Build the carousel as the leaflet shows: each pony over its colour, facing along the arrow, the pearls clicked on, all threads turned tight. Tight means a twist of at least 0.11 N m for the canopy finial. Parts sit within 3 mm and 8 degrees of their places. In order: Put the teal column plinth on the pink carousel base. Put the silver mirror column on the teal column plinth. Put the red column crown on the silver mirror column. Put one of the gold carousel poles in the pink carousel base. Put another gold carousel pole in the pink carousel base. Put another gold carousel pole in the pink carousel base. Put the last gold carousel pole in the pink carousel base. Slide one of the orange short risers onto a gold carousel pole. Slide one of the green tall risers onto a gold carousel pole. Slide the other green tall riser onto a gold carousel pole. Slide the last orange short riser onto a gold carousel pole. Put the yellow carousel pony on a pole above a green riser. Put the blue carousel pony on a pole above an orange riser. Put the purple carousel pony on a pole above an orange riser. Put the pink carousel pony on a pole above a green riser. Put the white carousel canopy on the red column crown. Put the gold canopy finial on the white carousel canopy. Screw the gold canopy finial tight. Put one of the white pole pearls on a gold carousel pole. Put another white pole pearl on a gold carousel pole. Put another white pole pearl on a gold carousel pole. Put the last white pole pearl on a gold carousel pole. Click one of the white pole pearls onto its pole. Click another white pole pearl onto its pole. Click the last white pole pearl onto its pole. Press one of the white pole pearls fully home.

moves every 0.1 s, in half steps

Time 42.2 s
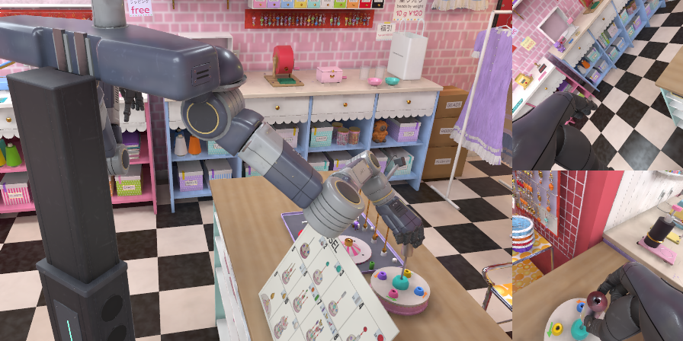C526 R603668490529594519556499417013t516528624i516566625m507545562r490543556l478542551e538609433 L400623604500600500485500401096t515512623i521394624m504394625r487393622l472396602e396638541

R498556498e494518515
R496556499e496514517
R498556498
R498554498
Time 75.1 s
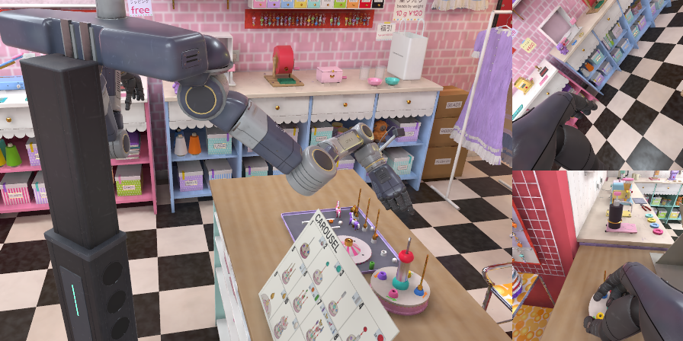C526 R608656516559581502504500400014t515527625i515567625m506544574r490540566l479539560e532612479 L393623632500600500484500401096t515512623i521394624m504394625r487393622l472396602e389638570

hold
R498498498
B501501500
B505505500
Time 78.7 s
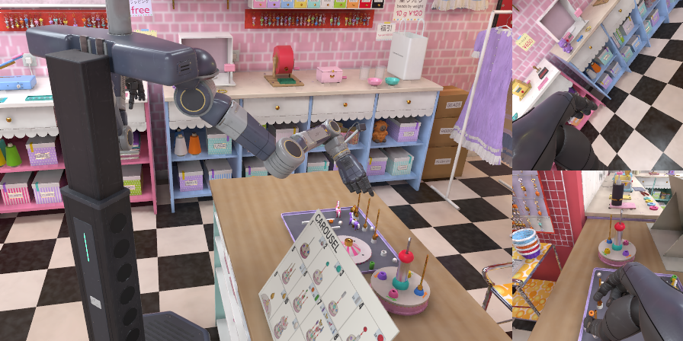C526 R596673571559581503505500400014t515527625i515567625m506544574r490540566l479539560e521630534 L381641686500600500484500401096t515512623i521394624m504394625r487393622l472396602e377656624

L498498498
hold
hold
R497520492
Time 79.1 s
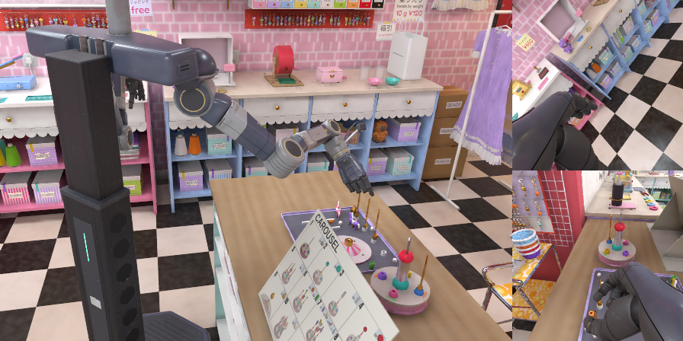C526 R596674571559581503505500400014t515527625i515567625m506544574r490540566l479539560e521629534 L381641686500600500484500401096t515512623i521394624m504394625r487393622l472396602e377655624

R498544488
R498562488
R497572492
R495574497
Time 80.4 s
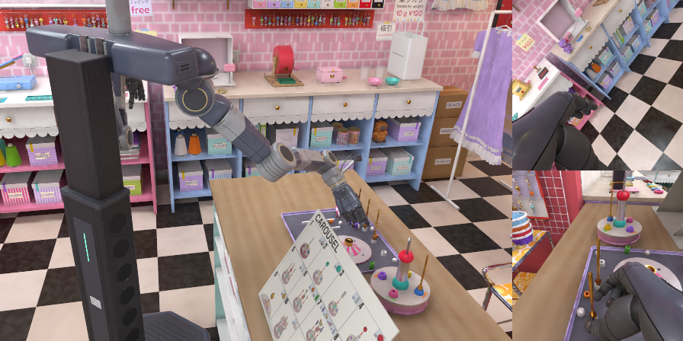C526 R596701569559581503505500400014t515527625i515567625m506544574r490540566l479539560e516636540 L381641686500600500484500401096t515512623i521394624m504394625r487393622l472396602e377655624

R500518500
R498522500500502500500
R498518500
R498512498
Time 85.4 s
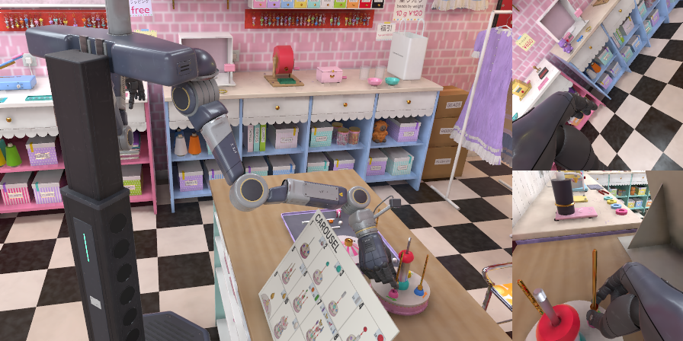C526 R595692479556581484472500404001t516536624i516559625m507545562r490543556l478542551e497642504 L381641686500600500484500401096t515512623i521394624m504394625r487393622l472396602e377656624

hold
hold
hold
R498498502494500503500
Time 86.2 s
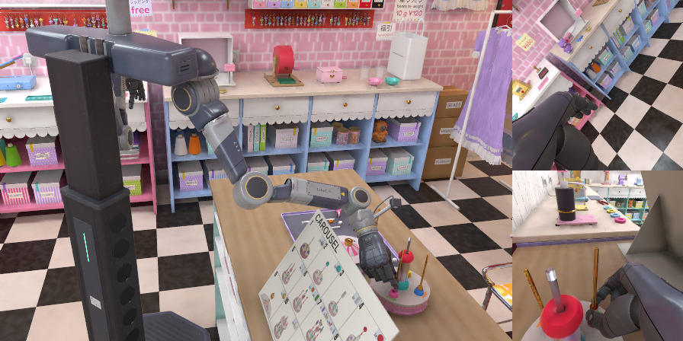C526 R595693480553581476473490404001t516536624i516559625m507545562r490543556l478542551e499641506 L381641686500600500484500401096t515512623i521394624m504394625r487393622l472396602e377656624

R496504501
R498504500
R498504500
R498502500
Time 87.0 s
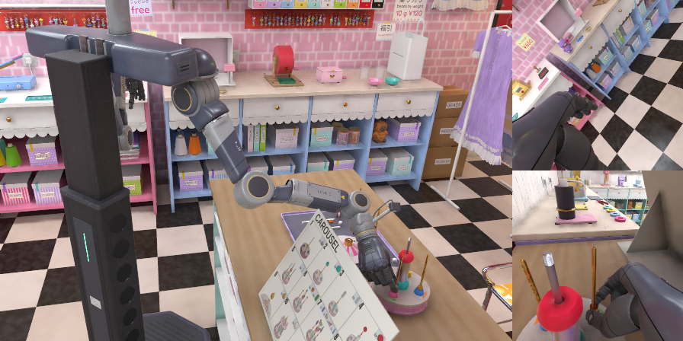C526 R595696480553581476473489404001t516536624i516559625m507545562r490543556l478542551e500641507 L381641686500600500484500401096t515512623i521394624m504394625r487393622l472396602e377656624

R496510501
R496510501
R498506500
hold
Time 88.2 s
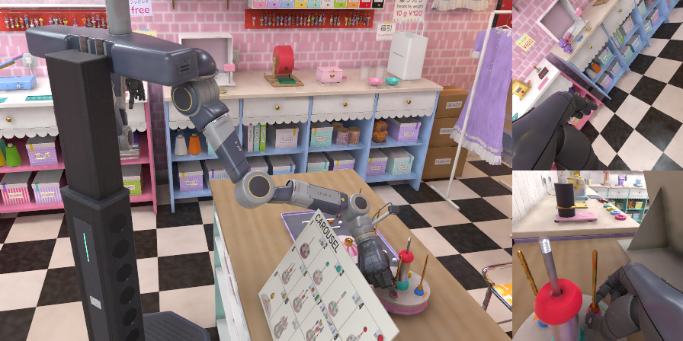C526 R595698480553581476473490404008t515531624i516563625m507545562r490543556l478542551e500641508 L381641686500600500484500401096t515512623i521394624m504394625r487393622l472396602e377656624

R498498498t500495500i499504500m500499504r500499504
Rm500498508r500498507l501498506
Rm500499507l500499503
R498494500r499500503
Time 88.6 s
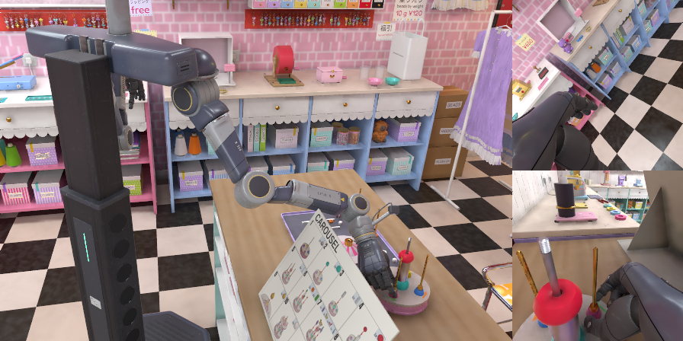C526 R595698480553581476473489404013t515527624i515567625m507543571r490541563l478540556e500641508 L381641686500600500484500401096t515512623i521394624m504394625r487393622l472396602e377656624

R498480500m499501503r500500502l500500502
R498464498r500500502
R496444499m500500502e495492482
R496430499m500500501r500499501l501500502e495488479
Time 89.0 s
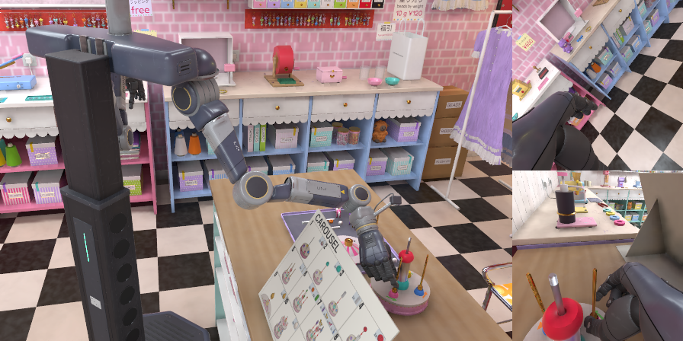C526 R595689480553581476473489404013t515527624i515567625m506543574r490541565l478540558e499641506 L381641686500600500484500401096t515512623i521394624m504394625r487393622l472396602e377655624

R498416498r500499501e499488480
R498408500e501486480
R493410509500494502500
R487418522500486502500
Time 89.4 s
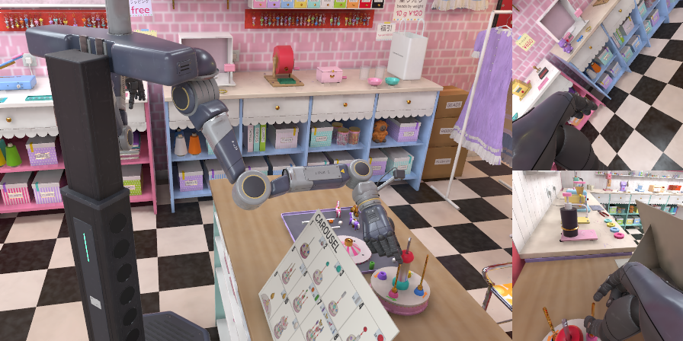C526 R594669482553582478476489403013t515527624i515567625m506543574r490540566l479539559e498638501 L381641686500600500484500401096t515512623i521394624m504394625r487393622l472396602e377655624

R480444541501476504500e473518498
R472472559499468506500e460538518
R469490565499464506500e452548533
R469500565499464506500e451550539
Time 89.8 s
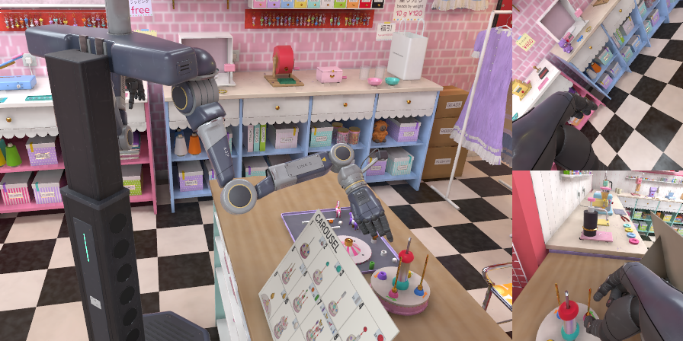C526 R588664495553584491501489401013t515527624i515567625m506543574r490540566l479539559e490645504 L381641686500600500484500401096t515512623i521394624m504394625r487393622l472396602e377655624

R471506565499464506500e450548546
R471510565499462506500e451544551
R471512565497462507500e449538554
R471514565497464505500e450534558
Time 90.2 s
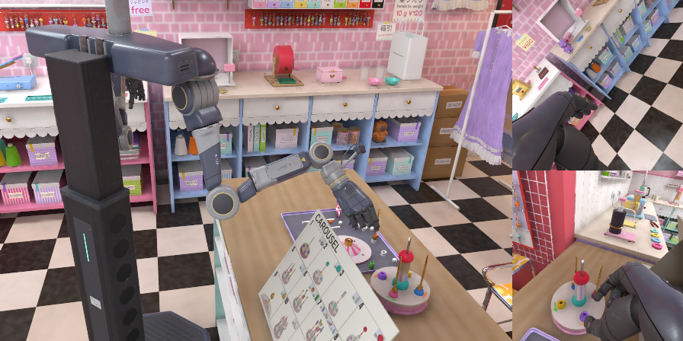C526 R582666511549587504529488405013t515527624i515567625m506543574r490540566l479539559e479655515 L381641686500600500484500401096t515512623i521394624m504394625r487393622l472396602e377655624

R471516565497464505500e450530560
R471520565497464505500e450524558
R471520567497462505500e452518557
R471522565495462505500e453514553
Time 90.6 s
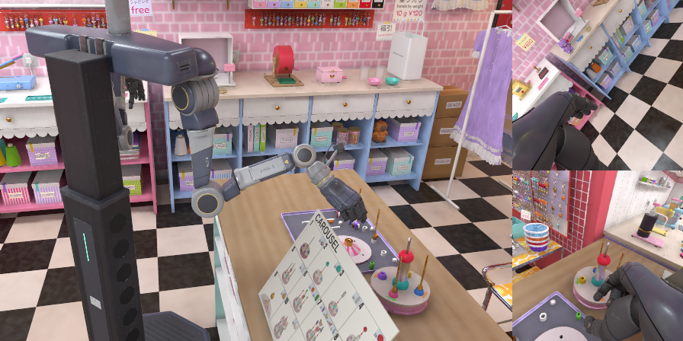C526 R575671526543589515555487418013t515527624i515567625m506543574r490540566l479539559e468660527 L381641686500600500484500401096t515512623i521394624m504394625r487393622l472396602e377655624

R471524565495464505500e454510549
R471526565497464505500e456504543
R471526567494462503500
R471528565494462503500
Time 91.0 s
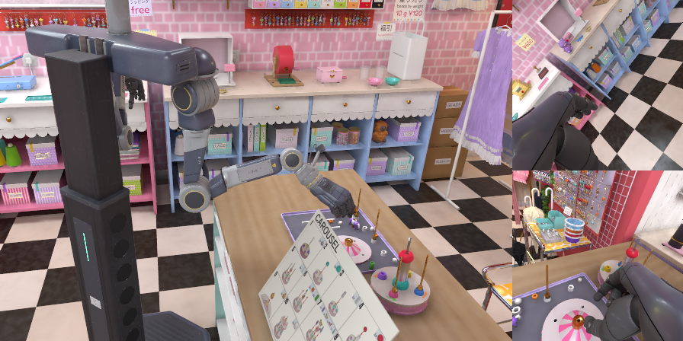C526 R569677541535591522577485437013t515527624i515567625m506543574r490540566l479539559e457661537 L381641686500600500484500401096t515512623i521394624m504394625r487393622l472396602e377655624

R471530567494464503500
R473532566494464503500
R473534566494462503500
R473538564494464501500
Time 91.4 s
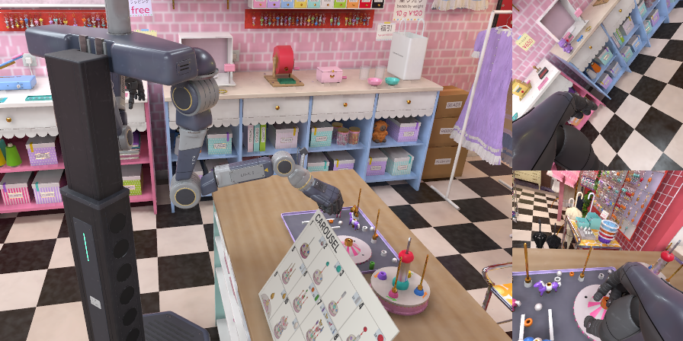C526 R562685556527593526591484462013t515527624i515567625m506543574r490540566l479539559e450661542 L381641686500600500484500401096t515512623i521394624m504394625r487393622l472396602e377655624

R474540558494468501500
R477538552496470501500
R483536539498478500500
R489534524498486500500
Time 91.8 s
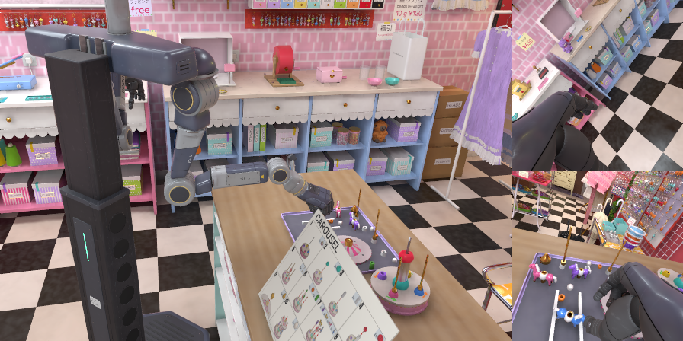C526 R558693567521594528597484481013t515527624i515567625m506543574r490540566l479539559e445660544 L381641686500600499484500401096t515512623i521394624m504394625r487393622l472396602e377655624

R493520511
R498506500500498500500
hold
R500498498
R500500498
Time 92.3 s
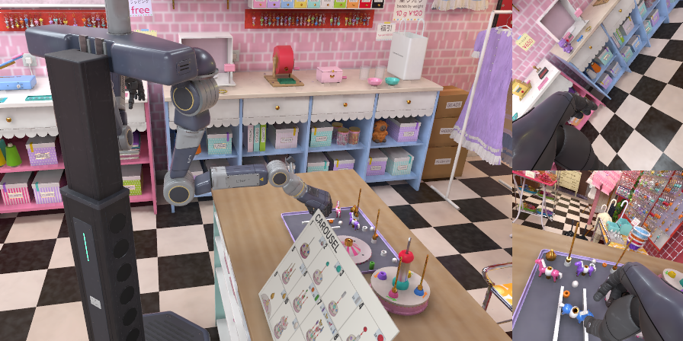C526 R557695568520594528597484483013t515527624i515567625m506543574r490540566l479539559e445660544 L381641686500600500484500401096t515512623i521394624m504394625r487393622l472396602e377655624

R500510498
R499520496502502500500
R499522496504502499500
R499518496
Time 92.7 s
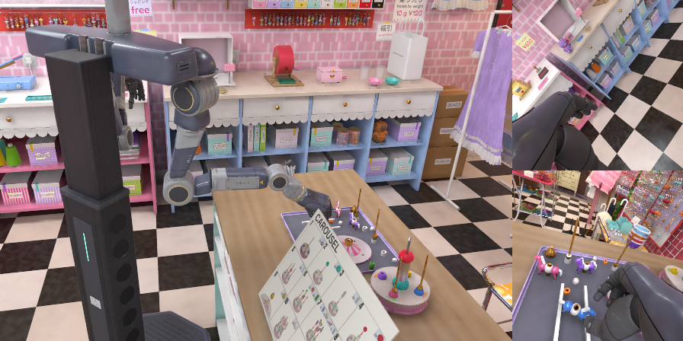C526 R557698567521593529597484482013t515527624i515567625m506543574r490540566l479539559e444660544 L381641686500600499484500401096t515512623i521394624m504394625r487393622l472396602e377655624

R500514498
R500510498502502500500
hold
R498502498500500500500
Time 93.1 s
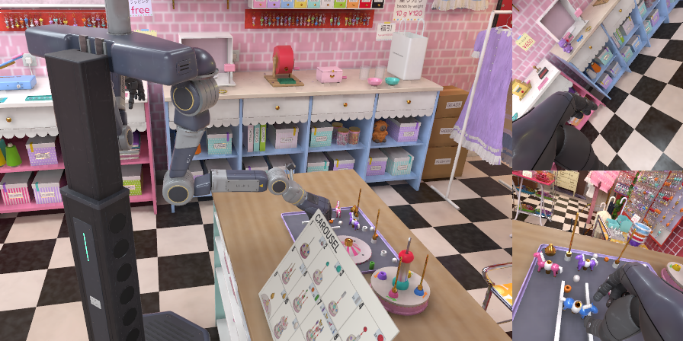C526 R558701567521593530597484481013t515527624i515567625m506543574r490540566l479539559e444660544 L381641686500600500484500401096t515512623i521394624m504394625r487393622l472396602e377655624

hold
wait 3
R502498498
R501498496
hold
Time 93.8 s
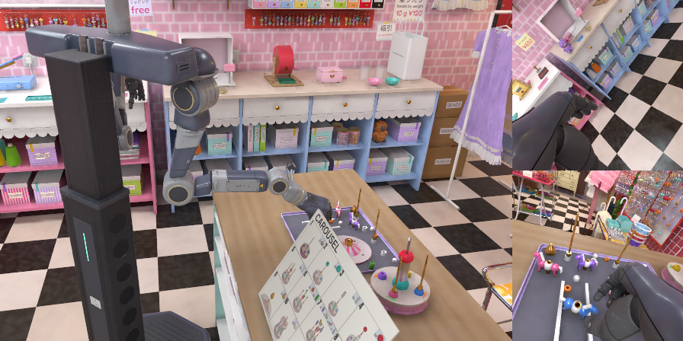C526 R558701567521593529597484482013t515527624i515567625m506543574r490540566l479539559e444660544 L381641686500600499484500401096t515512623i521394624m504394625r487393622l472396602e377655624

hold
hold
Rt500505500i500495500
hold
Ri501495500
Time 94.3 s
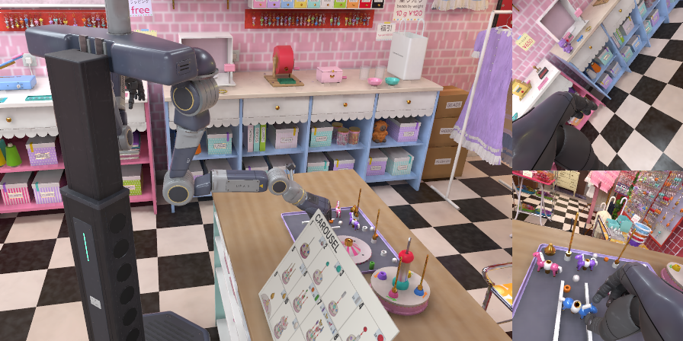C526 R558701567521593529597484482007t515531624i515563626m506543574r490540566l479539559e444660544 L381641686500600500484500401096t515512623i521394624m504394625r487393622l472396602e377655624

Rt500504500i501495500
Rt500504500i501495500
Rt500504500i500495500
Rt500504500i500495500
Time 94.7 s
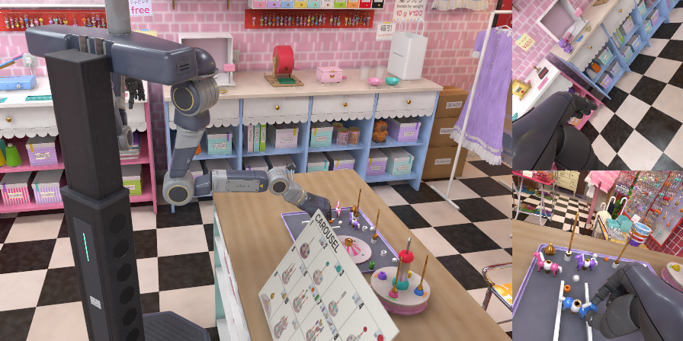C526 R558701567521593529597484482000t515535624i516557626m506543574r490540566l479539559e444660544 L381641686500600499484500401096t515512623i521394624m504394625r487393622l472396602e377655624

Rt500504500i501495500
Rt500502499i501496499
Rt500507498i501493497m500500498r500501498l500500499
Rt501510496i501490495m500500497r500500497l500500497
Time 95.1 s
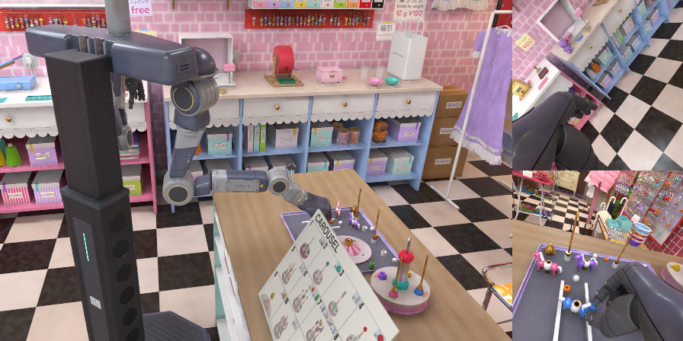C526 R558701567521593529597484482000t515535625i516555625m506543573r490540565l479540559e444660544 L381641686500600500484500401096t515512623i521394624m504394625r487393622l472396602e377655624

Ri501491496m500500497r500500497
R500488498t501511497i501490497m500500497r500500497l501500497
R500470498500498500500i502490497m500500497r500500497
R499462494500488500500m500500497r500500497l501501498
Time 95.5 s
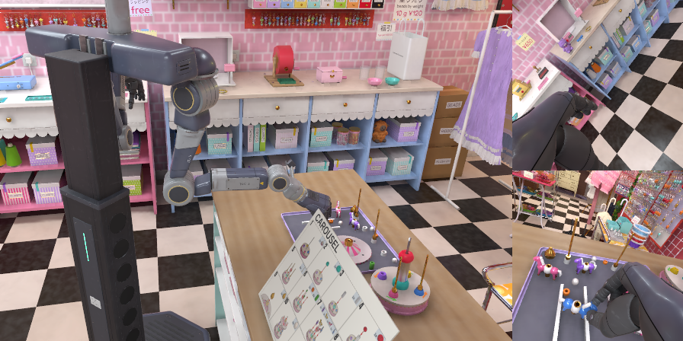C526 R558697567520593530597484483000t515536624i516555626m506544569r490540561l479540555e444660544 L381641686500600499484500401096t515512623i521394624m504394625r487393622l472396602e377655624

R499466490500476502500m500500497r500500497l500500498
R498474488501466504500
R498482488499462504500m500500497r500501497l500500498
R500488488498462502500
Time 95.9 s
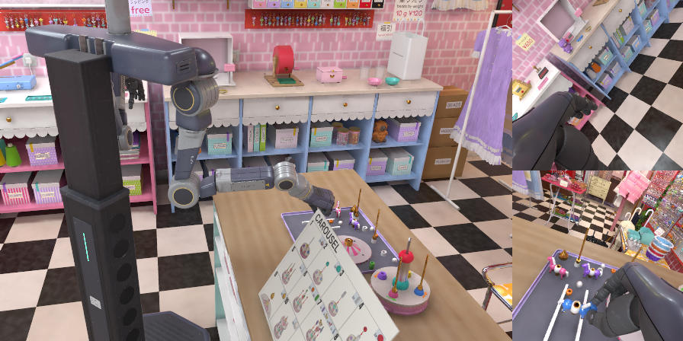C526 R557692565510594533599486509000t515536624i517555626m506544566r490541558l479540553e449661542 L381641686500600500484500401096t515512623i521394624m504394625r487393622l472396602e377655624

R500492486498462502500m500500497l500501498
R498494486499460504500
R496496488499462504500t502510496m500501498r499501499l500501499
R498498488498462502500
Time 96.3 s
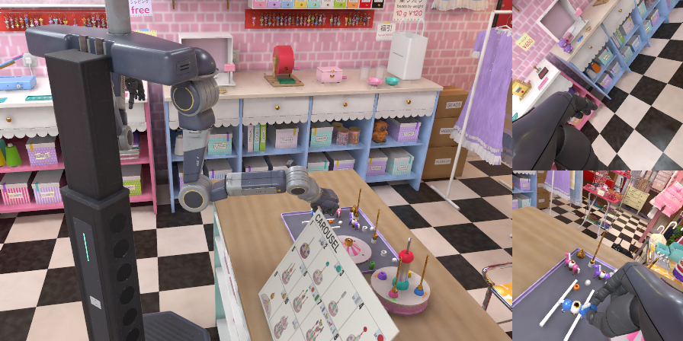C526 R556691562498594533592489537000t515536624i517555626m506544563r490541557l478541551e458661538 L381641686500600499484500401096t515512623i521394624m504394625r487393622l472396602e377655624

R498498488498462502500
R498498488498462502500t502510497r500502499
R498500488496462503500
R498500488496464503500
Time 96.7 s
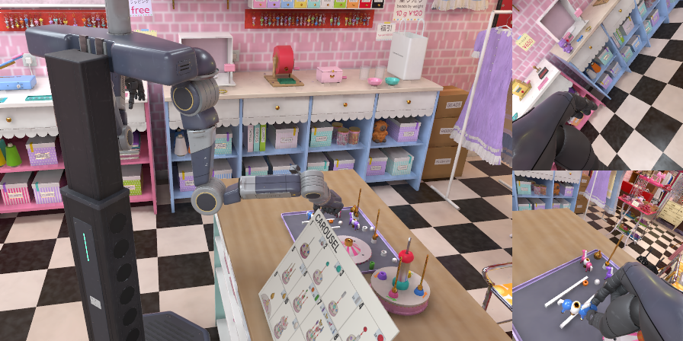C526 R556691560487595528577492563000t515536624i517555626m506545563r490543556l478541551e468661532 L381641686500600500484500401096t515512623i521394624m504394625r487393622l472396602e377655624

R497500490496464503500e544490467
R497502490496462503500
R498502488498462502500
R497502490498462500500
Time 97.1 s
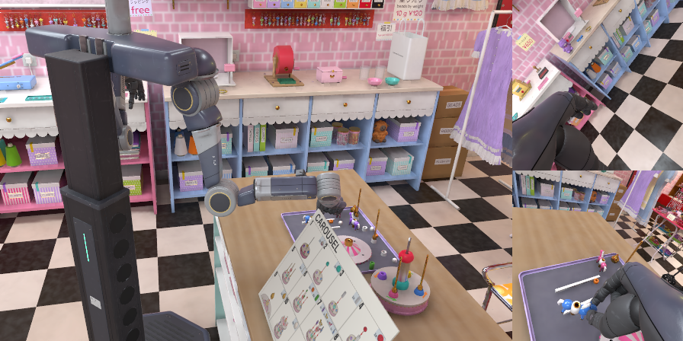C526 R555692558478595521556494583000t515536624i517555626m506545563r490543556l478541551e478658526 L381641686500600500484500401096t515512623i521394624m504394625r487393622l472396602e377655624

R497504490496464501500
R497504490496464501500
R495504491496462501500
R495504491496462501500
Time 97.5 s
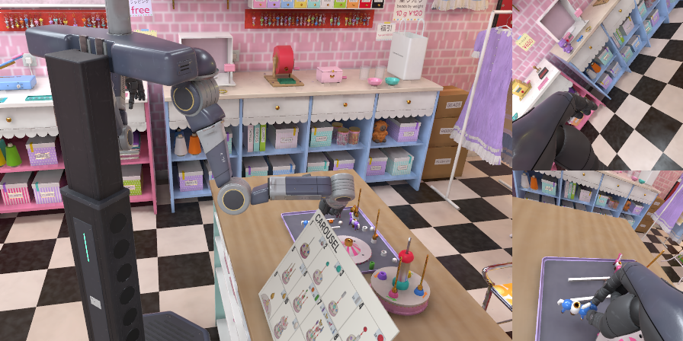C526 R555693555473596511530497595000t515536624i517555626m506545563r490543556l478541551e487654522 L381641686500600500484500401096t515512623i521394624m504394625r487393622l472396602e377655624

R497506490496462501500
R497510490496464499500
R495512491498464498500
R495510493498474500500
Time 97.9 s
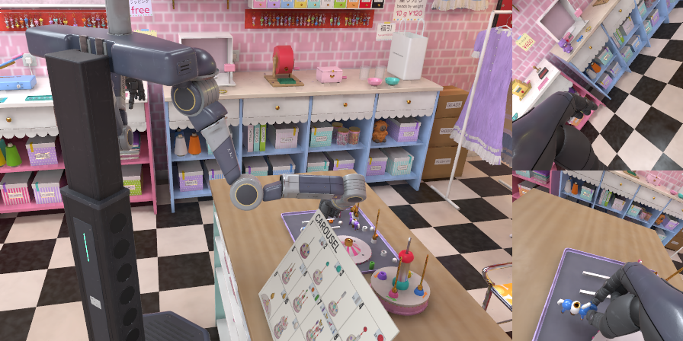C526 R554696553472596501503500600000t515536624i517555626m506545563r490543556l478541551e495650520 L381641686500600500484500401096t515512623i521394624m504394625r487393622l472396602e377655624

R497504496498488500500
hold
Rt503510497
hold
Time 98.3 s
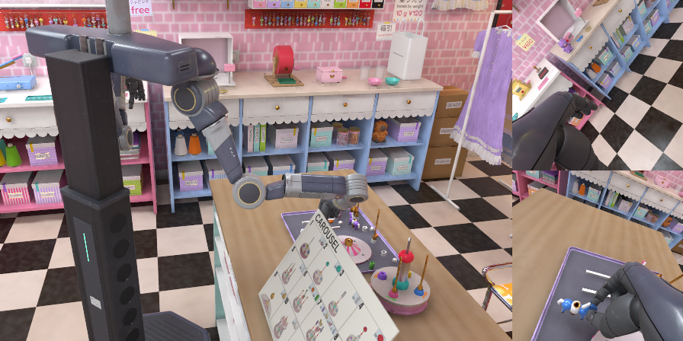C526 R554696553472596500500500600000t516536624i517555626m506545563r490543556l478541551e497649520 L381641686500600500484500401096t515512623i521394624m504394625r487393622l472396602e377655624

hold
hold
R496500501
hold
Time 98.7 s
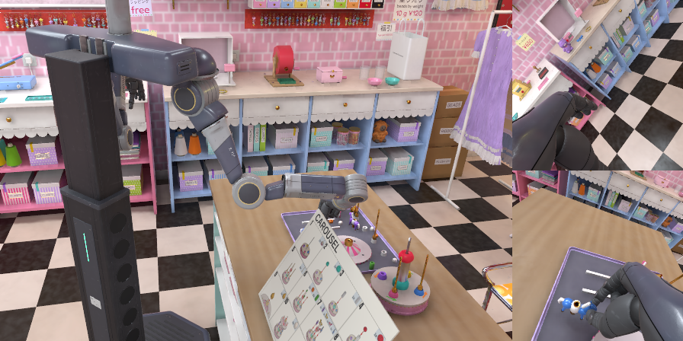C526 R554696553472596500500500600000t516536624i517555626m506545563r490543556l478541551e497649520 L381641686500600500484500401096t515512623i521394624m504394625r487393622l472396602e377655624

R498498500
hold
hold
R499502494510500501500
R501508490519500503500
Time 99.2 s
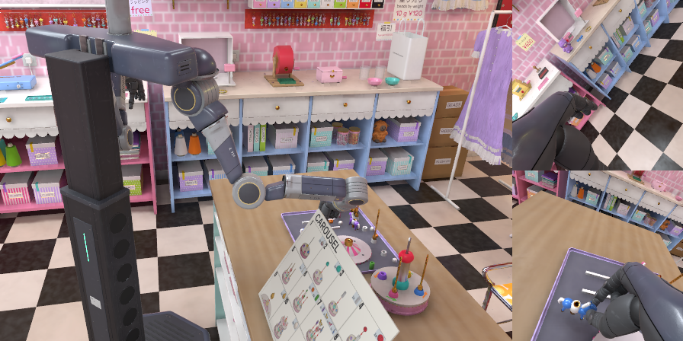C526 R554697552471596505500495600000t516536624i517555626m506545563r490543556l478541551e497649520 L381641686500600500484500401096t515512623i521394624m504394625r487393622l472396602e377655624

R501514492
R500518498504500501500
R498516500
R498510500
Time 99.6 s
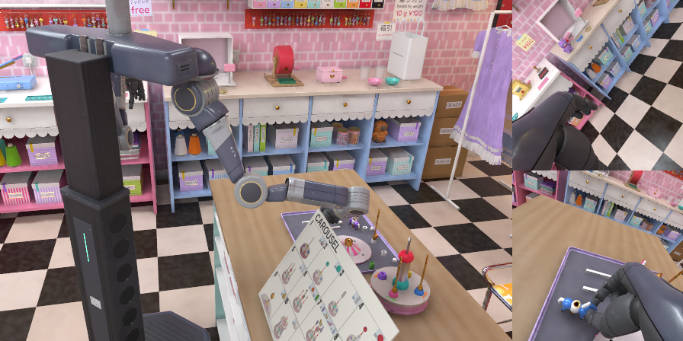C526 R554700552470595508500491600000t516536624i517555626m506545563r490543556l478541551e498648520 L381641686500600500484500401096t515512623i521394624m504394625r487393622l472396602e377655624

R498506500
R498504498
hold
hold
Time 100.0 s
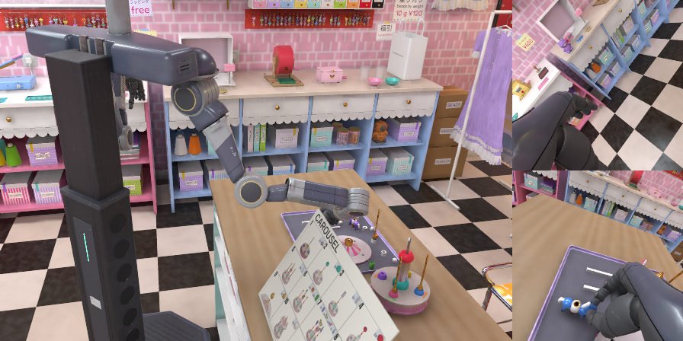C526 R554701552470595508500492600000t516536624i517555626m506545563r490543556l478541551e498648520 L381641686500600500484500401096t515512623i521394624m504394625r487393622l472396602e377655624

hold
Rt501505499i500495499
Rt499500500i500499500
Rt500498500i500501500
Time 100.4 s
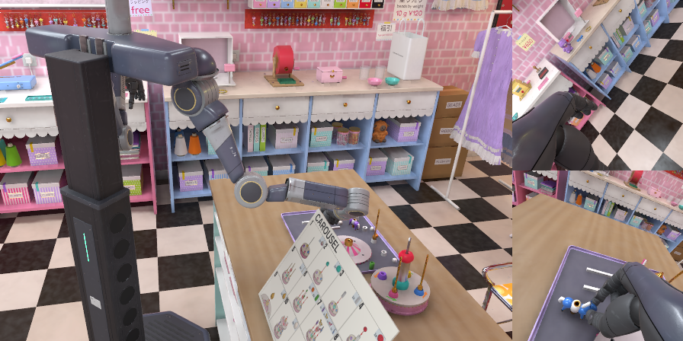C526 R554701552470595508500492600000t516535624i516556626m506545563r490543556l478541551e498648520 L381641686500600500484500401096t515512623i521394624m504394625r487393622l472396602e377655624

Rt500497500i500502500
Rt501496500i500504500
Rt500493500i499510499m500500502r500499502l500499502
Rm500497504r500496503l501497503
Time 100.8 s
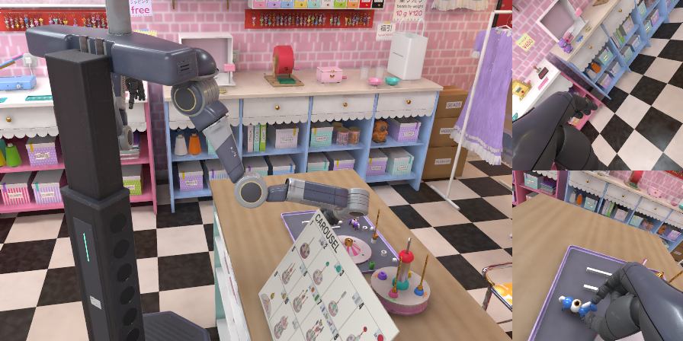C526 R554702552470595508500492600009t516530624i516563625m506545564r490542557l478541552e498648520 L381641686500600500484500401096t515512623i521394624m504394625r487393622l472396602e377655624

Rt499496500m500499507r500499505l500498505
Ri499502500m500500504r500499503
Rm500500503r500501505l500500502
R500490500500502498500m500500502l501500502
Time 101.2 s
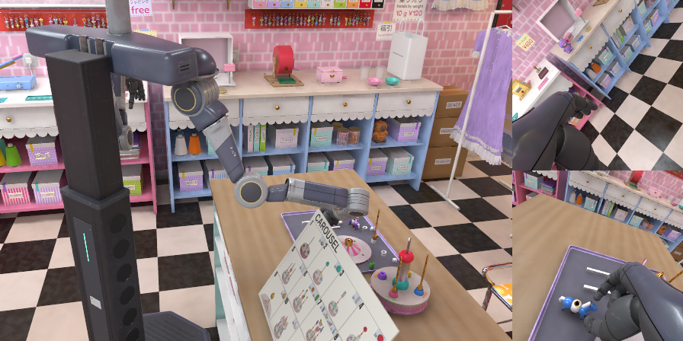C526 R554701552470595508501492600013t515527624i515567625m506543569r490541562l478539556e498648520 L381641686500600500484500401096t515512623i521394624m504394625r487393622l472396602e377655624

R504474499499504494500m500500502
R512460498498506486500m500500502r500500502l501500502e484506490
R520452499499512478500m500500502l500500502
R528450500498516472500m500500502
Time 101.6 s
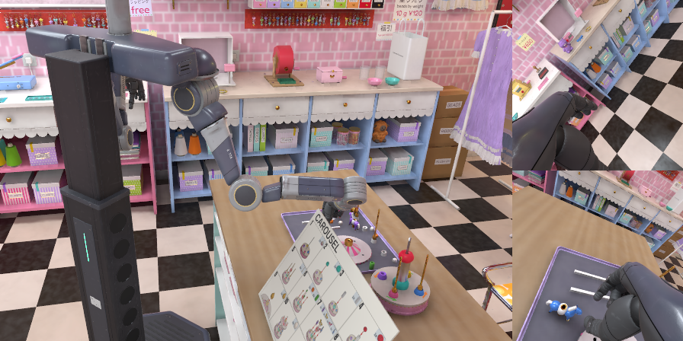C526 R559693552483598509507492599013t515527624i515567625m506543572r490541565l479539559e495649519 L381641686500600500484500401096t515512623i521394624m504394625r487393622l472396602e377655624

R532452499495516468500m500500502r500499501
R533456501493516469500
R533460501493518469500m500501502
R533464501493518469500
